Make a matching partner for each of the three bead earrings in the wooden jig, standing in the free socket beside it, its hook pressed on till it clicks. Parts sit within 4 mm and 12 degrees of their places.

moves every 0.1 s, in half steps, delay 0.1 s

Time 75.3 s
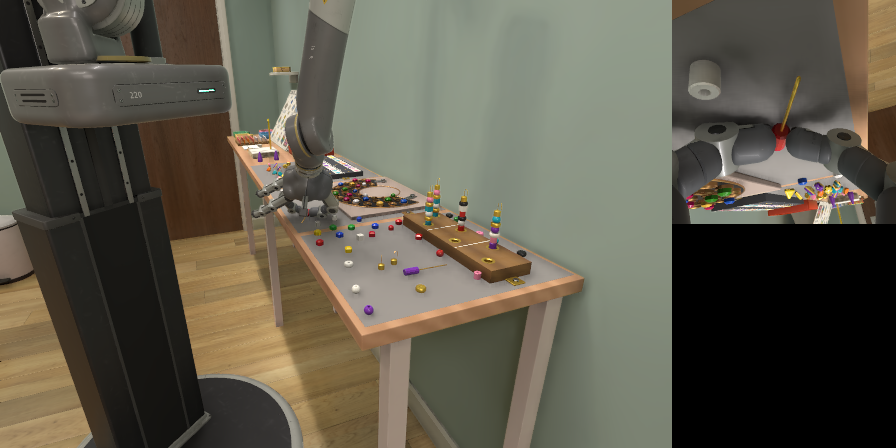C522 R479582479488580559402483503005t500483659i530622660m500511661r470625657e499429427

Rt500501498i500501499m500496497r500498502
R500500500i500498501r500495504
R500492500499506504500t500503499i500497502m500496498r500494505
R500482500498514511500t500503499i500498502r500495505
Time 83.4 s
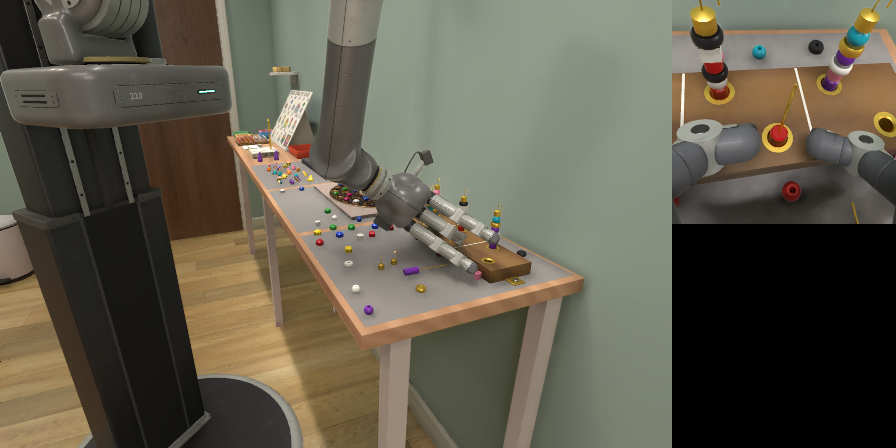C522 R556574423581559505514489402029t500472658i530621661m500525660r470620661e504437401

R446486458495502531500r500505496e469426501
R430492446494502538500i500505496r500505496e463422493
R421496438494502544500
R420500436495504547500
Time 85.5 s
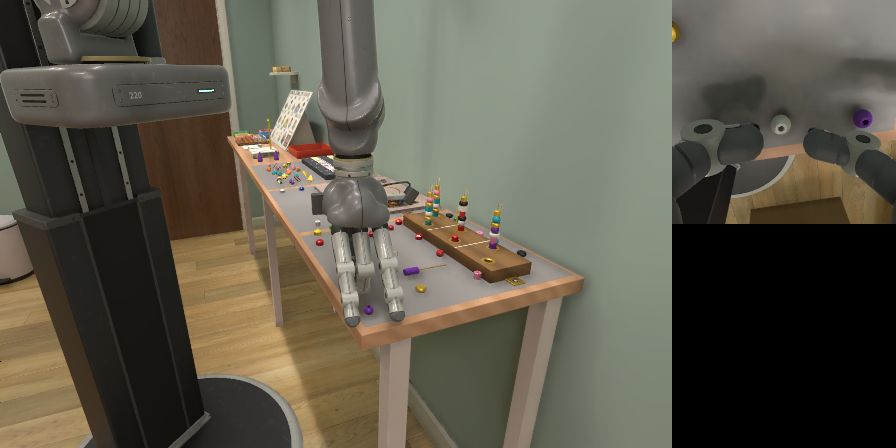C522 R507579386501600495517495402023t500475658i530625657m500522660r470625657e491413398

R500514500m500495500
R500508500t500503500m500495500
Rt500504499m500495499
Rt500504499m500495499
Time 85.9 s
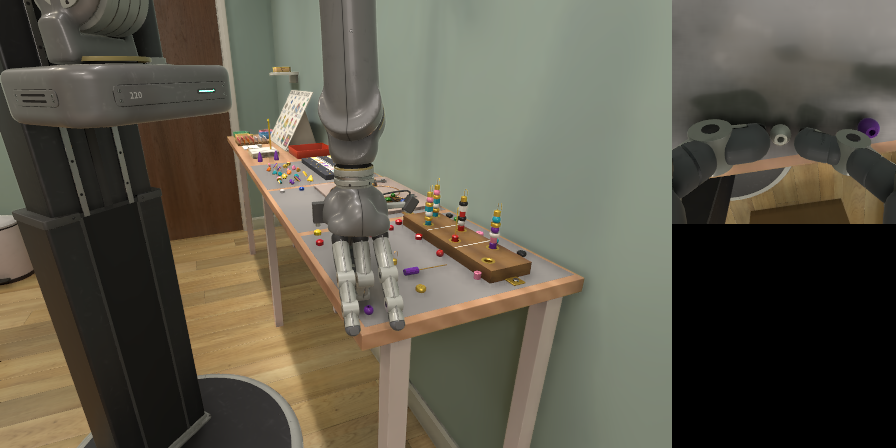C522 R507582386501600495517495402014t500479659i530625657m500516660r470625657e493416397

Rt500504499m500495500
Rt500504500m500495500
Rt500501500m500500501
Rt500501499i500498502m500498498r500498501
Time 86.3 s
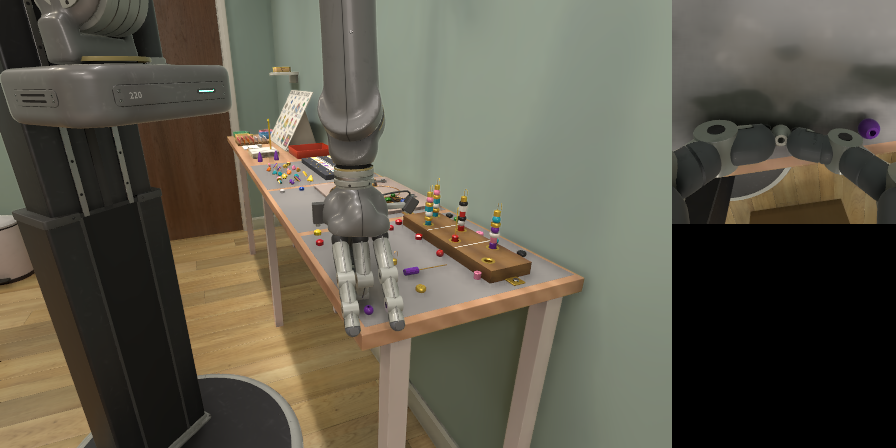C522 R507582386501600495516495402006t500482658i530625657m500512660r470625657e493416397

R500498500i500495504r500496504
R503490503t500502499i500494505m500496498r500493506
R507480507i500494505r500492506
R525470518i500493505
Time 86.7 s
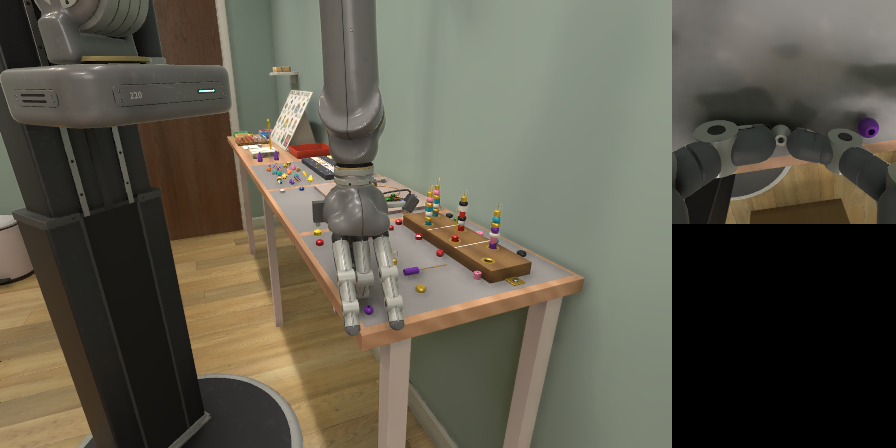C522 R507581386501600495516495402006t500482658i530621660m500512660r470621660e493415398

R544462532i500493505r500495504
R560460545r500496503
R570458551i500496503r500496503
R573460554501502501500e490486540
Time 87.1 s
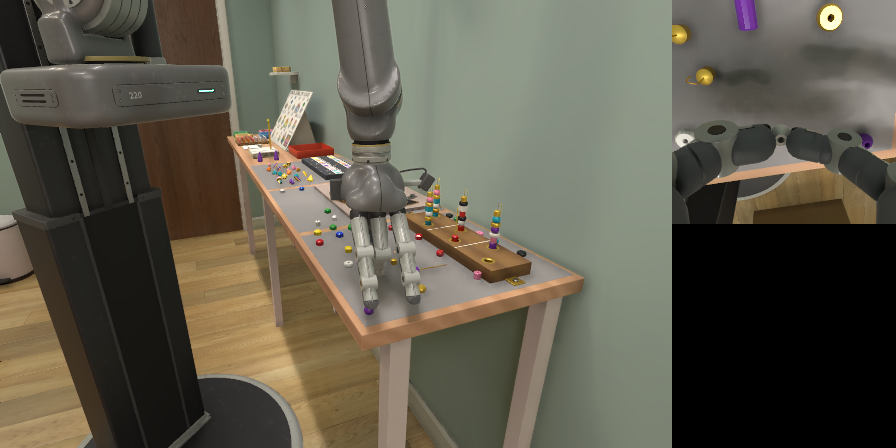C522 R516574393501600495516495402006t500482658i530613666m500512660r470614666e490410405

R573460554
R571462553
R573462554
R573462554
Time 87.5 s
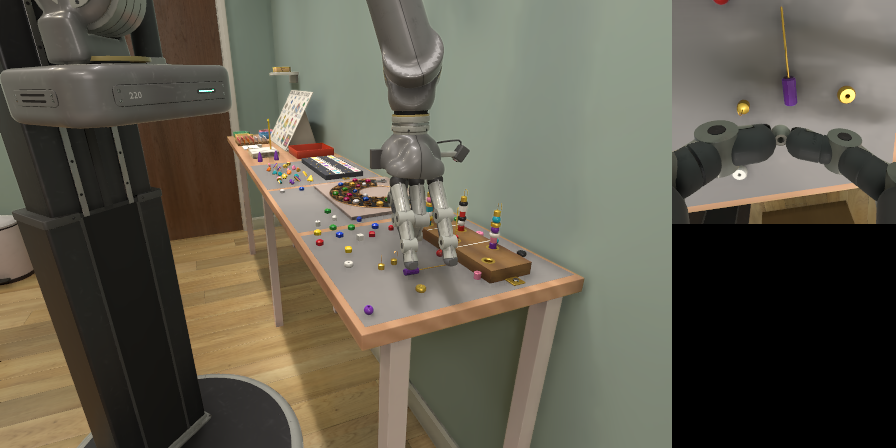C522 R532565404500600495515495401006t500482658i530611668m500512660r470611667e488407414

R571462553501500499500
R568466550501502499500
R564470546
R555480541
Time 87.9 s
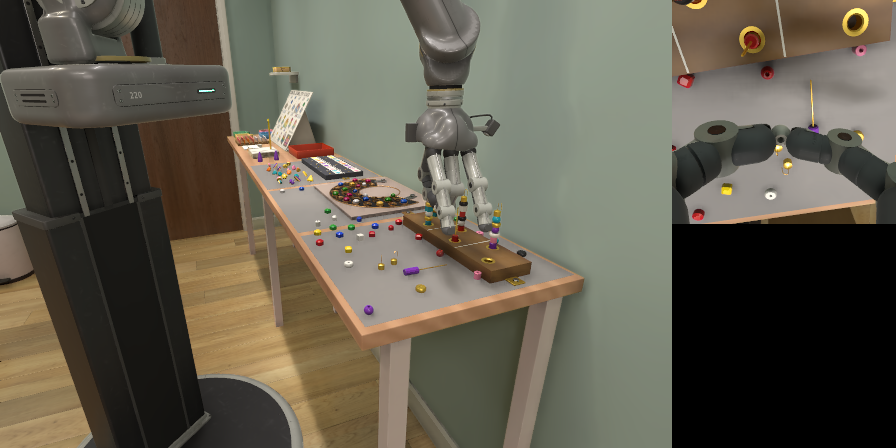C522 R548557416501600496515496401006t500482658i530611668m500512660r470611667e488409422

R544490532
R525502518
R510510507
R503508503
